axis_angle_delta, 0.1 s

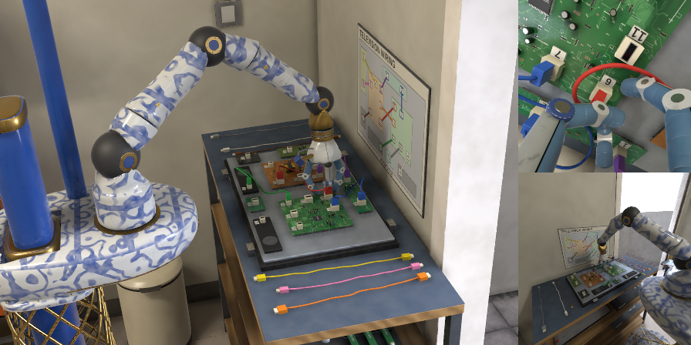R 588 87 55, 2 -13 -99, 5 99 -13, 30, tips 0 14 125, 24 14 146, -24 14 147. Base. Camera 108 -1516 1053, 16 86 -49, 97 -22 -6

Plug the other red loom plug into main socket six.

position: 0.0 -0.3 -0.8; rotation: -0.29 -0.63 0.72 0.3; gripper: 1.4; thumb: 0.0 -1.6 1.3; index: 0.0 0.0 0.0; middle: 0.0 0.0 0.0
base: 0.0 0.0 0.0
